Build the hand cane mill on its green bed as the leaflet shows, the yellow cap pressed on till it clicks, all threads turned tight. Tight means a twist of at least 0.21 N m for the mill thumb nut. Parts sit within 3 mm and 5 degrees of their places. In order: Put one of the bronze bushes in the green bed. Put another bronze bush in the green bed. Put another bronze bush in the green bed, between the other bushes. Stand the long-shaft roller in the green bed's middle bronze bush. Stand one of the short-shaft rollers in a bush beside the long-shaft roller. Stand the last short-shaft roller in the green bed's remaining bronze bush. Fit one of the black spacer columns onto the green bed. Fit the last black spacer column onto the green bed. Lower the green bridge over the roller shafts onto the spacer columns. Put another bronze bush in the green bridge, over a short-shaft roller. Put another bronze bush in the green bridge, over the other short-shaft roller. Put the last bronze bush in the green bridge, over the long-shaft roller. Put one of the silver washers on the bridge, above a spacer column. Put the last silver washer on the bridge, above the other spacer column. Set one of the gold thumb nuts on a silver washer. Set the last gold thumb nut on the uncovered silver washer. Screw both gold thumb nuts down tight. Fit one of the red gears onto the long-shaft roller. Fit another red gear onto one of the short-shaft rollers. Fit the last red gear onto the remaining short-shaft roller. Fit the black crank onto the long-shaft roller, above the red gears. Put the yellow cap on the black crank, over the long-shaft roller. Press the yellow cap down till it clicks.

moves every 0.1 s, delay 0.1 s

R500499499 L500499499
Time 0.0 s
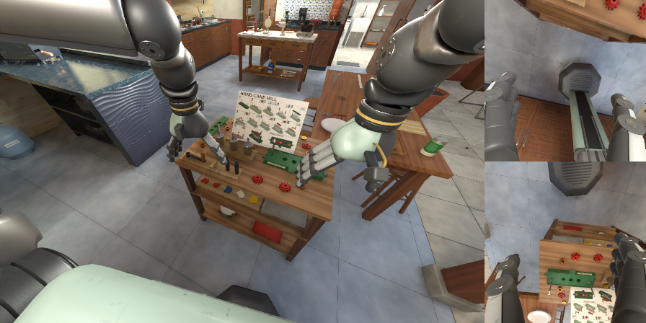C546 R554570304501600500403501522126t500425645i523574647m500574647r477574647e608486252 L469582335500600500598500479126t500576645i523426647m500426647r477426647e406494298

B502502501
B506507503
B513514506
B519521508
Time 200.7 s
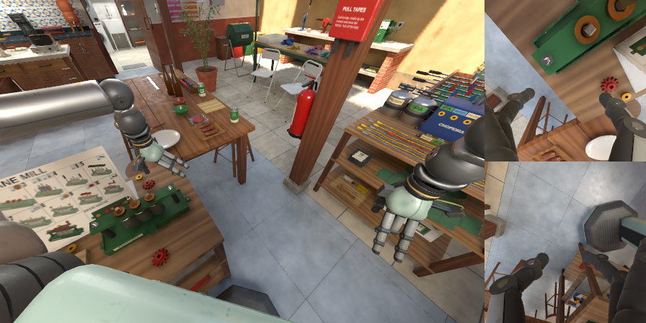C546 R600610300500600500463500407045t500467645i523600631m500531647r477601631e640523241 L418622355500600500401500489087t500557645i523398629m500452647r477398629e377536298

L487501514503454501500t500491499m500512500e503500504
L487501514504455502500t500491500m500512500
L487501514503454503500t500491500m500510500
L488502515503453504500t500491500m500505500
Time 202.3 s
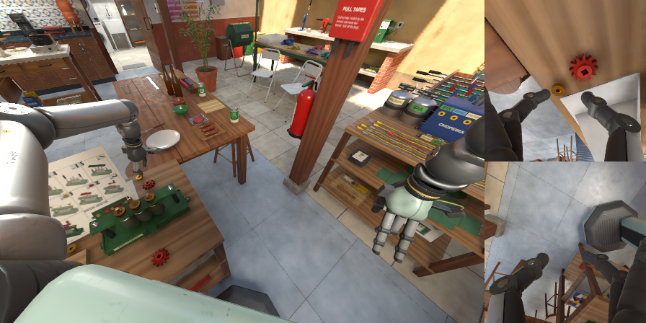C546 R600610300500600500463500407045t500467645i523600631m500531647r477601631e640523241 L377648379478598497512499401043t500532645i523397629m500471647r477397629e392546315

L488510502e506514504
L497502500501500501500
hold
hold
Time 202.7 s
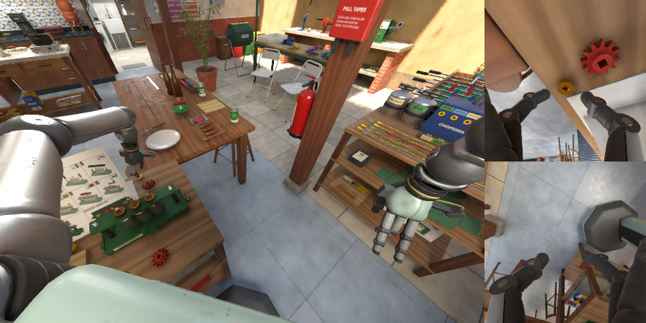C546 R600610300500600500463500407045t500467645i523600631m500530647r477601631e640523241 L371653381476597497511500401042t500531645i523397629m500471647r477397629e394552316

hold
hold
L493511497
L487522496
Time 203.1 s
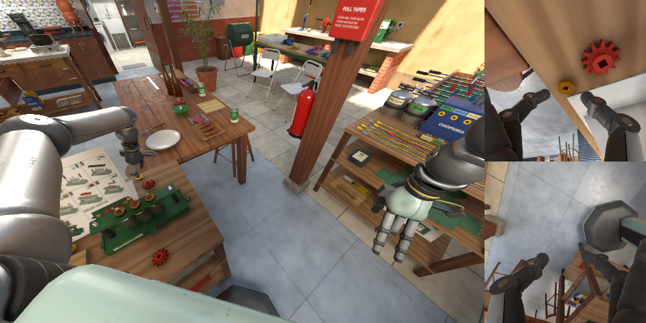C546 R600610300500600500463500407045t500467645i523600631m500530647r477601631e640523241 L370655381476597498511500401042t500531645i523397629m500471647r477397629e394553316

L488523497e507522505
L493518498500500500500
L498509498
L500502498
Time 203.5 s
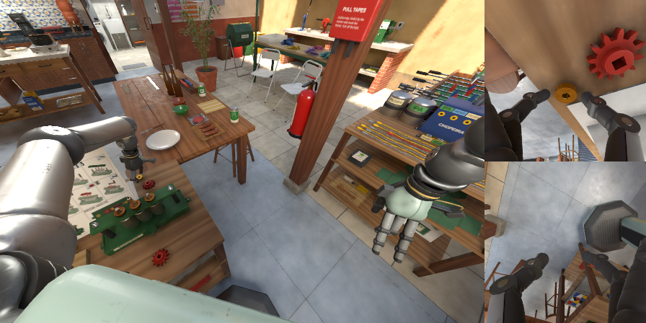C546 R600611300500600500463500407045t500467645i523600631m500531647r477601631e641524241 L366663381476597497512500401042t500531645i523397629m500471647r477397629e396559317

hold
Lt500498500m500502500
Lt500495500m500505500
Lt500492500m500508500
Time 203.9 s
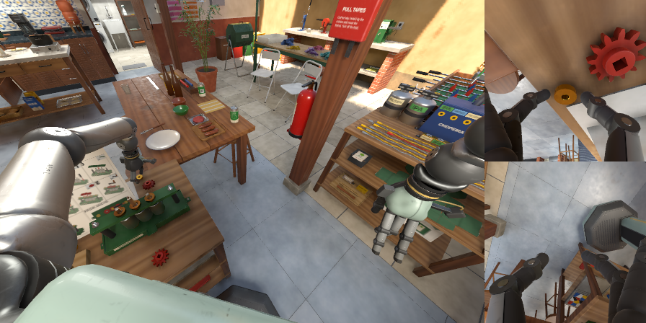C546 R600611300500600500463500407045t500467645i523600631m500531647r477601631e640524241 L366664381476597497512500401039t500530645i523397629m500473647r477397629e396560317

Lt500489500m500510500
Lt500497499i500501501m500505499r500501501
Lt500490497i500504503m500515495r500504503
Lt500482493i500506505m500528487r500506505
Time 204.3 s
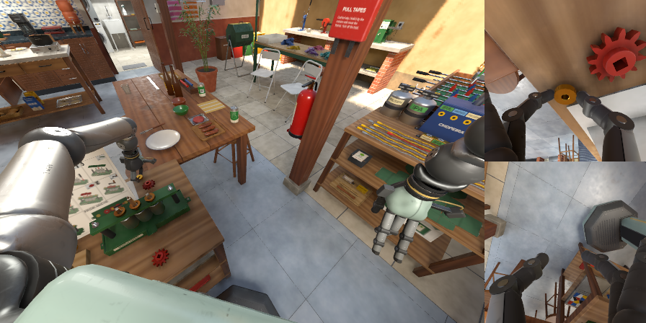C546 R600611300500600500463500407045t500467645i523600631m500531647r477601631e640524241 L366663381476597497512500401029t500524645i523397629m500478647r477397629e396560317

Lt500478491i500506505m500533484r500506505
Li500506505r500506505
L501498499t500477491i500506505m500532485r500506505
Li500507505r500507505
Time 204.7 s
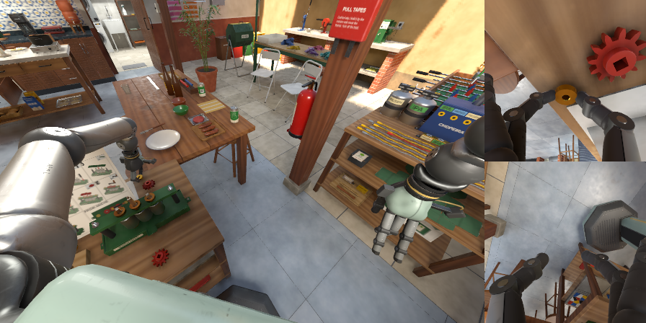C546 R600611300500600500463500407045t500467645i523600631m500531647r477601631e640524241 L366664381476597497512500401025t500523644i523405635m500481646r477405635e396560317

Li500507505r500507505
hold
Li500504502m500532484r500504502
hold
hold
